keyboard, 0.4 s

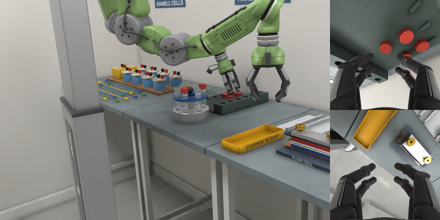R 279 300 1065, 0 100 0, 97 0 -24, 42, tips 19 -28 146, 18 29 146, -18 29 147, -18 -29 147. L 299 445 1756, 33 94 -9, 24 0 97, 51, tips 18 34 147, 18 -33 147, -18 -34 147, -18 34 147. Base. Camera 508, -2 29 96, 100 8 0

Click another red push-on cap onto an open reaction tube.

L> a1 f23 w1 x26 thumb 0 -14 0 index 0 14 0 middle 0 14 0 ring 0 -14 0
